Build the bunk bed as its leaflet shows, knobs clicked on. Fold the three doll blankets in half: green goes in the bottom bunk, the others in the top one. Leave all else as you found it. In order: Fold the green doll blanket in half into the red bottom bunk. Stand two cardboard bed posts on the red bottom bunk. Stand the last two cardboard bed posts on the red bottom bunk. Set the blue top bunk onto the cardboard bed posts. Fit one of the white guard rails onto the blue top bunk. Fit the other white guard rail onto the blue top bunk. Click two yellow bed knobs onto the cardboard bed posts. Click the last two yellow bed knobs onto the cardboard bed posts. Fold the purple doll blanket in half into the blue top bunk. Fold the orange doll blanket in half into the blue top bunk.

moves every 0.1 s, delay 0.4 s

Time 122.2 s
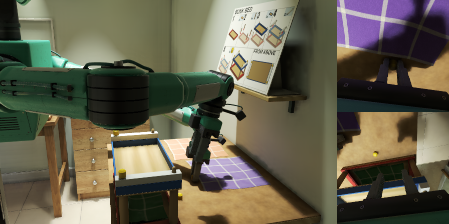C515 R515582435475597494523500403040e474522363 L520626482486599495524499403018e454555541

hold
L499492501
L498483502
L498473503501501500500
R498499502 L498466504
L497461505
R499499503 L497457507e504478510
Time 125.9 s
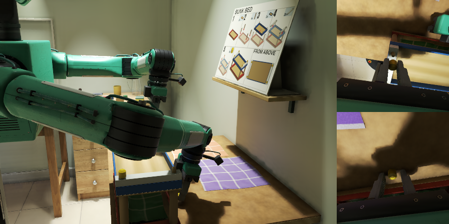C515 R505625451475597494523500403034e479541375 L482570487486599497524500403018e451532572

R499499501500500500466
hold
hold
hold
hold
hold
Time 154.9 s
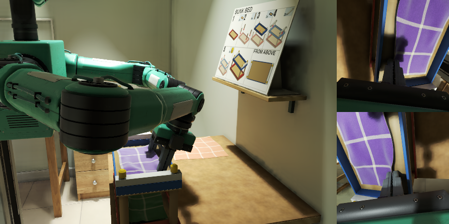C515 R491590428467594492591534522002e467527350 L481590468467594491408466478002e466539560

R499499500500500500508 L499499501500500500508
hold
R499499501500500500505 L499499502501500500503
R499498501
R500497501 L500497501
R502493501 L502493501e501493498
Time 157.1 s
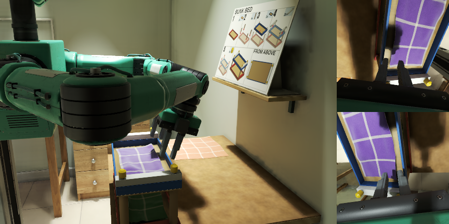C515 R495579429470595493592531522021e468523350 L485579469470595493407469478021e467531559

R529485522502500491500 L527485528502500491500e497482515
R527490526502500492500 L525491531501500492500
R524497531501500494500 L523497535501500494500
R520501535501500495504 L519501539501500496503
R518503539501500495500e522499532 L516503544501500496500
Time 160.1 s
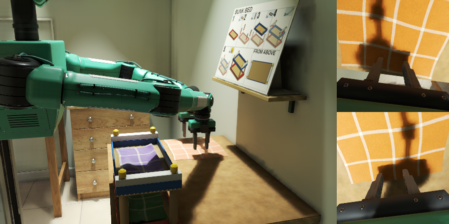C515 R531620539500600499597500522043e489545458 L522621579500600499403499477043e438544613

hold
hold
hold
R499498497 L500498498
L501498497
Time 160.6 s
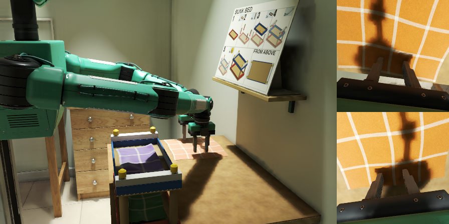C515 R532622539500600500597500522043e489546458 L522622580500600499403500477043e437545613

hold
hold
hold
R498503499 L499502500
R498507499501499500500 L499505500
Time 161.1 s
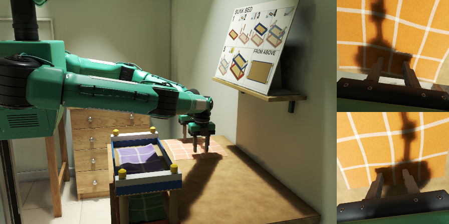C515 R532621539500600500597500522043e489546458 L523622579500600499403500477043e438545612

R498509500 L499507500501500500500
R499507500 L499506500
R499504500
hold
R498500498500500501497 L500499499500500500497
hold
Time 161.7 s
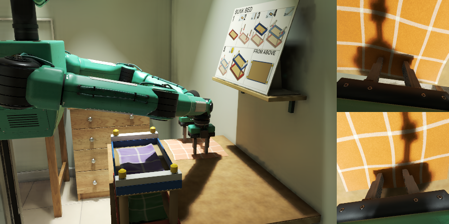C515 R531625539500600500597500523043e488548459 L523625580500600500403500477043e438546612

R499500499500500500500 L499499499
hold
hold
hold
L499500499500500500503
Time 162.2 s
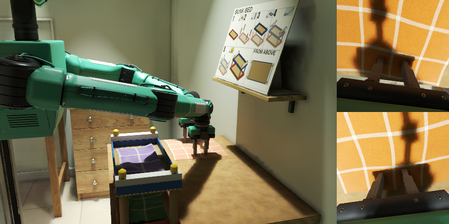C515 R532625539500600500597500523040e488548459 L523625580500600500403500477040e438546612

R498501499500500500503 L499501499
R498502499 L499502499
L499502499500500500497
R499502499500500501497
hold
L500503499
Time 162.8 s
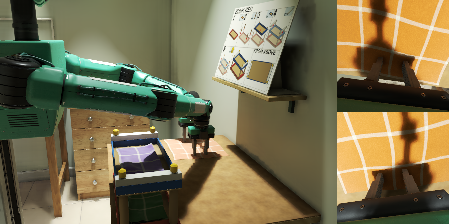C515 R531625539500600500597500523043e488548459 L523626580500600500403500477043e438547612

R498503498500499500496 L500503499501500500495
L499502499
R498502498500500501493 L499502499500500500494
hold
R499503499500500501495 L499502500500500500494
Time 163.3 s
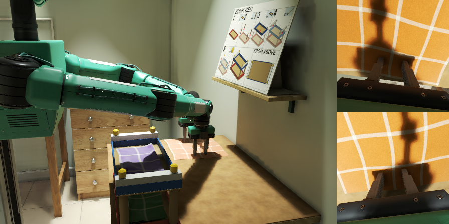C515 R532625539500600500597500524036e488548459 L523626580500600500403500477036e438547612

hold
R498502498500500500494 L499502500500500500495
hold
R498502498500500501495 L499502499501500500493
hold
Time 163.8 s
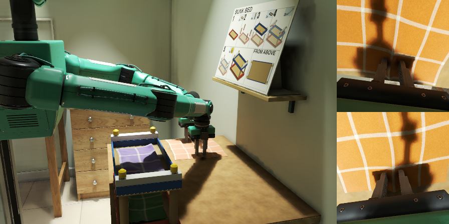C515 R532625539500600500597500523025e488548460 L523626580500600500403500477025e438547612

R498503498500500500494 L499502499500500500495
hold
R498503498500500501497 L499502500500500500497
hold
R499502498500500500495
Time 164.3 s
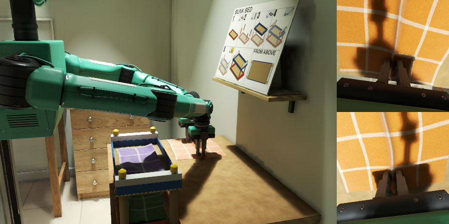C515 R532625539500600501597500523009e488548459 L523626580500600500403500477009e438547612

L499503499
hold
R499503498
L499502500
hold
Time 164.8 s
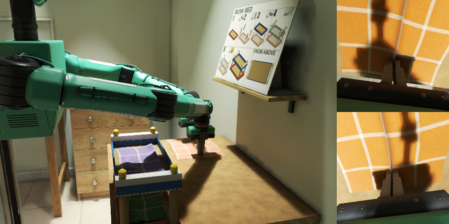C515 R531625539500600501597500523002e488548459 L523626580501600500403500477004e438547612

L499502499501500500495
R499502498 L499503499
hold
L498502499500500501500
R499503498
hold
R499502498 L499503499
hold
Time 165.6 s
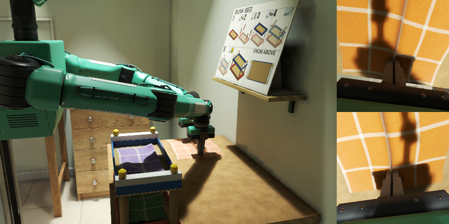C515 R531625539500600501597500523002e488548459 L523626580500600500403501477002e438547612

hold
R499496498500500499500 L498497499500500498500
R498490498500500498500 L497490499501500497500
R497480498500500496500 L496480499501500496500
R496472498500500496500 L495472498501500495500
R495467497500500497500 L494468497
R494466496 L493466496
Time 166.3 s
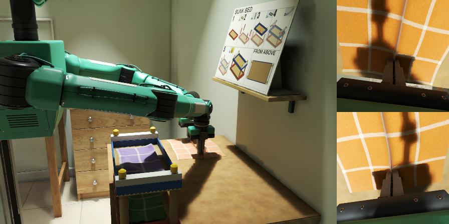C515 R532625539501600501597499523002e489547457 L523625580502600500403502477002e437546613

R493465494 L492465494e499484504
R492465492500500501500 L491465491500500501500e500482503
R492466490500500502500 L491466490
R492469489 L491469489500500501500
R493471488 L492471487500500501500
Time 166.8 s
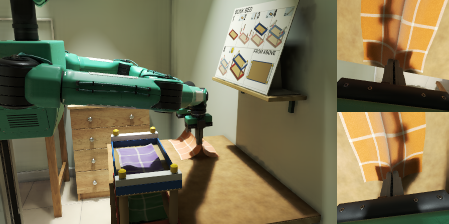C515 R529609538506600501597494523002e493537450 L520609579507600501403507477002e433538619

R494473486500500501500 L494474486500500501500
R495475483 L495475482500500501500
R497475479 L496476479
R497476475499500501500 L497476475500500501500
R498477473 L497477472e514489488
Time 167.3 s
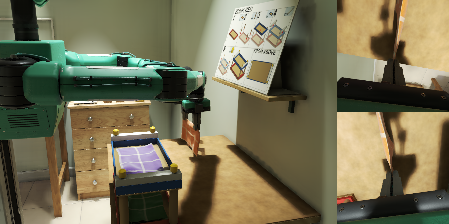C515 R525592533505600501597495524002e496528442 L516592573505600501403505477002e433531620

R498478471500500501500 L498478470e515489485
R499478469 L499478469500500501500
R499479466500500502500 L499479467
R500480465 L500480466
R500481465 L499482465e517489479
